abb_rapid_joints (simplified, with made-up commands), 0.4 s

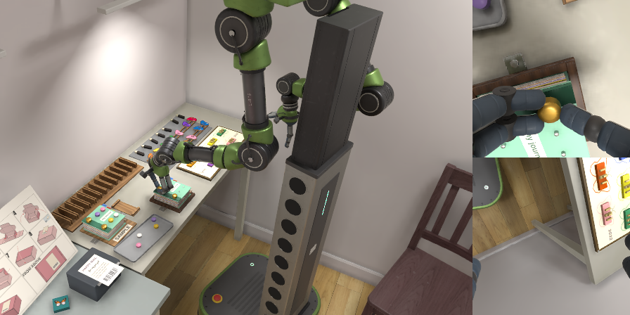R joints 0 -48 132 0 -100 0, 189 -221 189, 41 0 -91, 91 0 41, 126, tips 0 -75 146, 12 74 147, -12 74 147. L joints 12 -19 94 21 -38 148, 378 259 59, 0 0 -100, 99 -14 0, 11, tips 0 15 130, 12 -13 130, -12 -12 130. Torso joints 834. Base. Camera -586 1140 1179, 47 -66 -59, -78 -62 8
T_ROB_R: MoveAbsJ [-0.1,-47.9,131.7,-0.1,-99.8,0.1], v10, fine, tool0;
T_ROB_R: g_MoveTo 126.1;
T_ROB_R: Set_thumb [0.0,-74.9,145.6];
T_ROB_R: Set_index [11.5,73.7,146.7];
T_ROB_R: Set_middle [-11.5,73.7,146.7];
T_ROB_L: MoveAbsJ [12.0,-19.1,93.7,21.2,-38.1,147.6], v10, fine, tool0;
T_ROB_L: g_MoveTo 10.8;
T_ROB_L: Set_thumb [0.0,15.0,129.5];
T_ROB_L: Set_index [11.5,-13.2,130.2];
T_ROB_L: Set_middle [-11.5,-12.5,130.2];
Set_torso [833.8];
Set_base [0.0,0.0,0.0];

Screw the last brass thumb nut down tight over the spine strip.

T_ROB_R: Set_index [11.5,73.6,146.8];
T_ROB_R: Set_middle [-11.5,73.6,146.8];
T_ROB_L: MoveAbsJ [12.0,-19.0,93.3,21.3,-37.8,147.3], v10, fine, tool0;
T_ROB_L: g_MoveTo 0.0;
T_ROB_L: Set_thumb [0.0,11.9,127.4];
T_ROB_L: Set_index [11.5,-9.2,128.2];
T_ROB_L: Set_middle [-11.5,-10.2,129.4];
